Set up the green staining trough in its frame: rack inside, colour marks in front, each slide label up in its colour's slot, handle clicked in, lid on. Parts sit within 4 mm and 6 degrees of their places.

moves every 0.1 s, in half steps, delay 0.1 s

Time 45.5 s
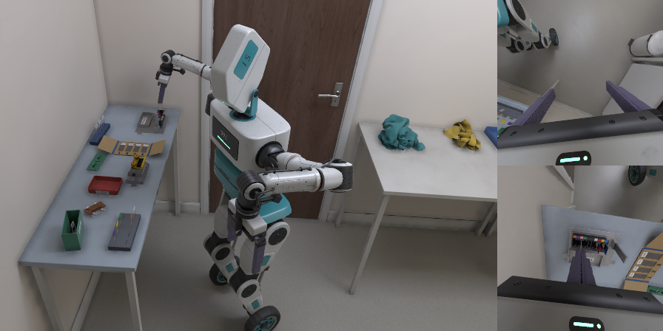C537 R400789761479598501499501400000e481733730 L516743458500600500553500415128e581690492

R500522500
R500534500
R500542500
R500536500
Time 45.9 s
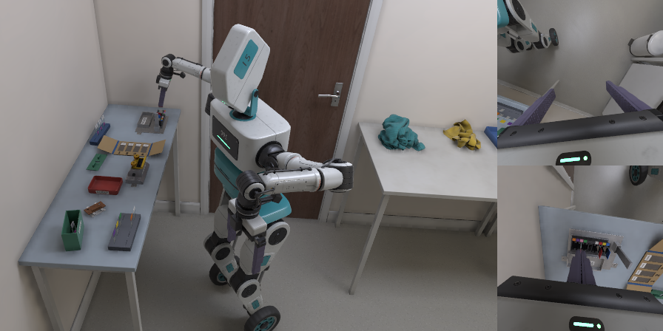C537 R400795761480598501499501400000e482735729 L516743458500600500553500415128e582689491

R500526500500500500510
R500514500500500500509
hold
hold
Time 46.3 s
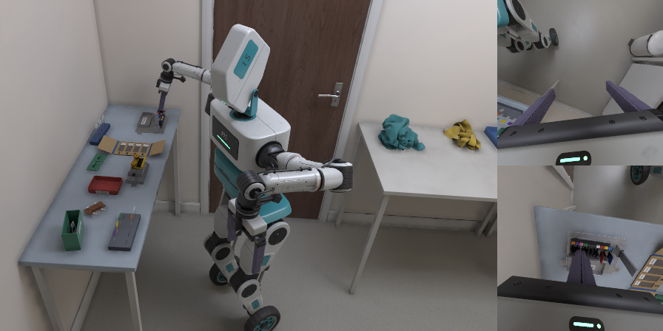C537 R400800761480598501499501400000e482737729 L516743458500600500553500415128e582689491

hold
hold
hold
hold
R498480499
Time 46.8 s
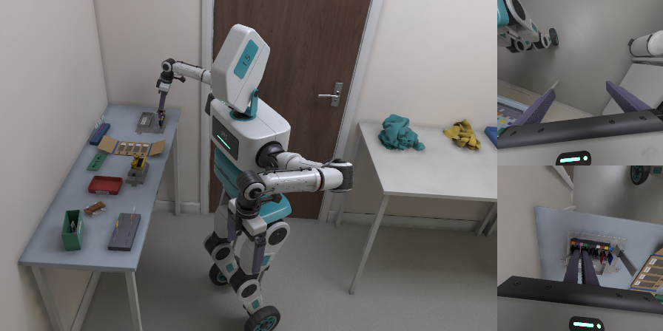C537 R400800761480598501499501400008e482737729 L516743458500600500553500415128e582689491

R499460496500498500500
R501450475500490500500
R501450452500484500511
R503460426500480500500
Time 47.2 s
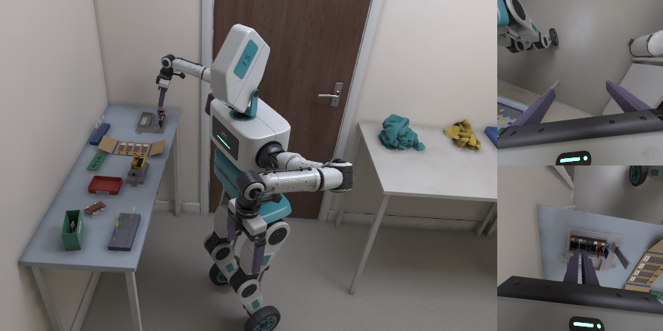C537 R400793759479598500502501400008e483735729 L516743458500600500553500415128e582689491

R502472405500478500500
R502482392498476499500e517506499
R503490388498476499500e509512498
R503496388498476499500
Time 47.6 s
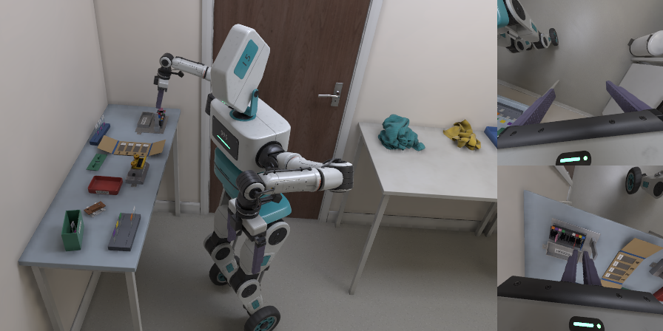C537 R401786739479598498518501402019e487734729 L516743458500600500553500415128e581689492

R503500388498476499500
R503502388498476499500
R503502388498476499500e479502500
R503500388498476499500e473504501
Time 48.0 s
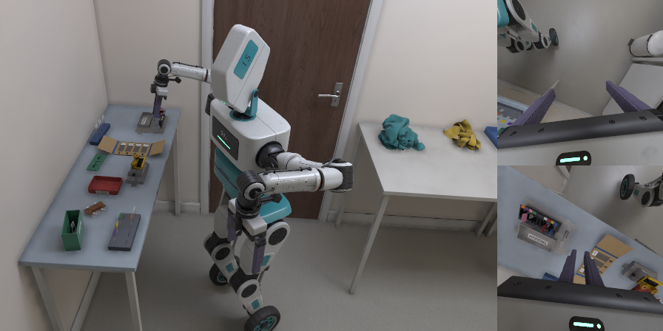C537 R401785715480598494536502407019e488735729 L516743458500600500553500415128e581689492

R503500388498476499500e466500501
R503500388498476499500e460494501
R503500388498476499500e447496497
R502500390498476499500
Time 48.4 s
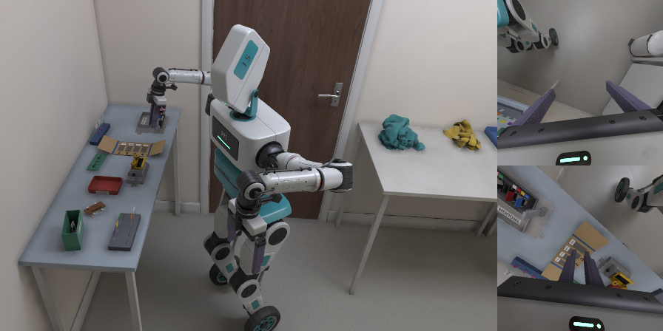C537 R402785690482598490552501415019e480735729 L516743458500600500553500415128e581690492

R502500390498476499500
R504500391498476499500
R503500388498476499500
R503500388498476499500
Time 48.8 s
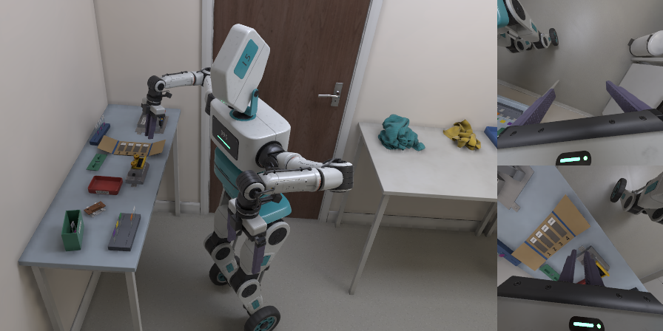C537 R403785665484598487567501426019e465731728 L516743458500600500553500415128e582689491

R502500390498476499500
R504500391498476499500
R504500391498476499500
R502498390498476499500
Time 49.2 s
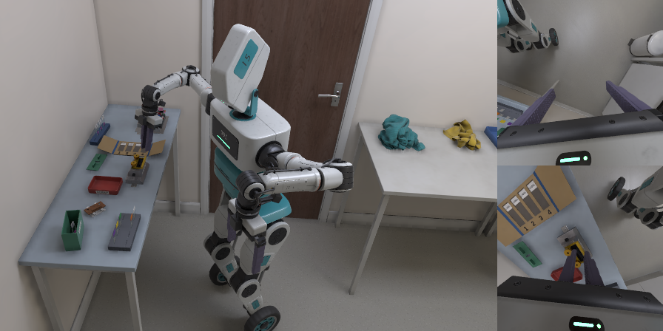C537 R404786641488598484580501440019e443727719 L516743458500600500553500415128e582689491

R502500390498476499500
R504500391498476501500e422480417
R504498391498476501500
R502498390499476502500
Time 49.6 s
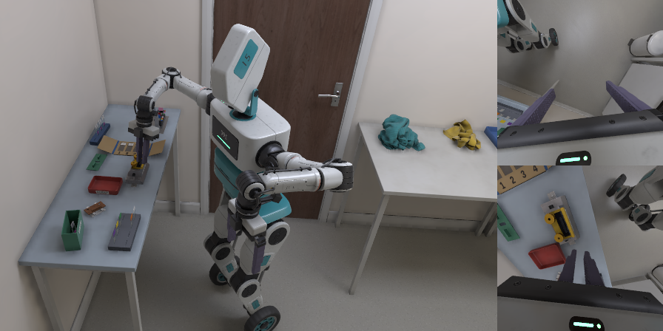C537 R405786616491598482590500456019e423723702 L516743458500600500553500415128e582689491

R505500389500476500500
R504500391498476499500e454486398
R504500391498476499500
R502500390498476501500
